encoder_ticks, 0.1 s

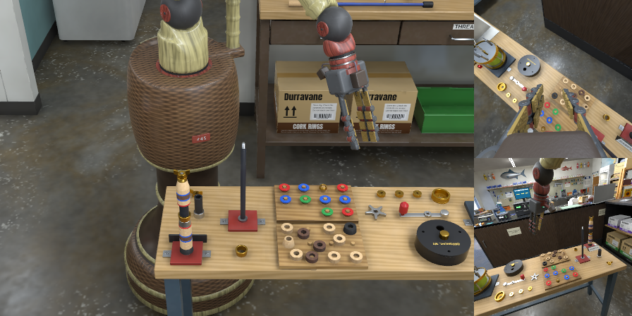R joints -20 20 20 84 0 30 1, 732 250 307, 42 14 -90, 33 -94 0, 43. Torso joints 237. Base. Camera 1798 -462 1153, -76 28 -59, 34 94 0
1824,2272,2273,3008,2043,2385,2058,43,237,0,0,2048

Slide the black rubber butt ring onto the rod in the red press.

1825,2270,2271,3006,2043,2389,2058,43,218,0,0,2048
